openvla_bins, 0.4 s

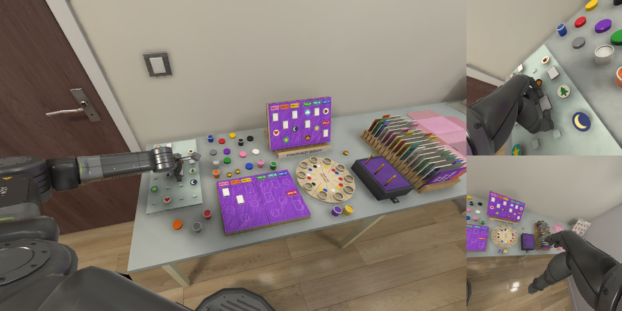R 426 -71 147, 1 69 73, 34 -68 64, 96, tips 15 -12 123, 21 106 124, 4 106 125, -13 107 122, -28 104 102. L -224 77 799, 1 71 71, 20 69 -69, 18, tips 17 -23 107, 17 -69 108, 6 -43 72, -10 -40 63, -21 -39 58. Base. Head 20 46. Camera 643, -1 -69 -72

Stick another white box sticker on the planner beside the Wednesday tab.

128 128 128 128 128 128 255 128 128 128 128 128 128 128 128 128 128 128 128 128 128 128 128 127 127 128 128 128 43 128 127 127 129 129 128 128 128 127 128 127 127 128 128 128 128 128 128 128 128
